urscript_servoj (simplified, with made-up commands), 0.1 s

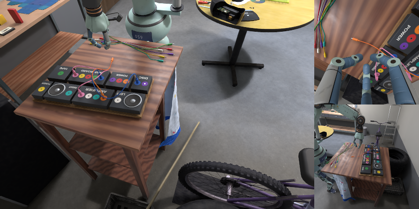R joints -3 24 83 -6 70 5, 508 3 1016, -9 -10 -99, 100 -1 -9, 21, tips 0 -18 147, 16 9 147, -16 9 147. Torso joints 245. Base. Camera 1146 456 1478, -60 -21 -77, -27 96 -5
servoj([-0.0513, 0.4187, 1.4400, -0.1059, 1.2228, 0.0952])
rq_move(218)
set_thumb([0.000, -0.018, 0.147])
set_index([0.016, 0.009, 0.147])
set_middle([-0.016, 0.009, 0.147])
set_torso([0.245])
set_base([0.000, 0.000, 0.0000])

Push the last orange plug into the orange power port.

servoj([-0.0138, 0.4387, 1.5221, -0.0746, 1.2307, -0.1080])
set_thumb([0.000, -0.019, 0.147])
set_middle([-0.016, 0.010, 0.147])
set_base([0.000, 0.000, -0.0003])
